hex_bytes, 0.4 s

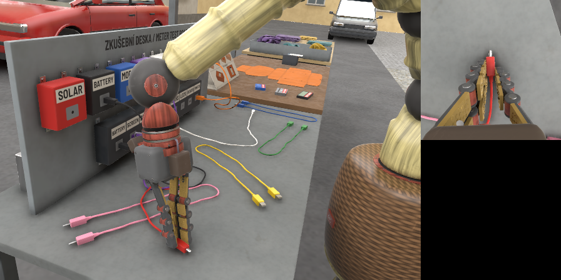R -30 407 495, 18 97 -14, -64 1 -77, 12. Base. Camera 435, 3 39 92, 100 -8 0

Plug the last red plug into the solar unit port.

77080E4ED70E7FEBC4ECA800800800
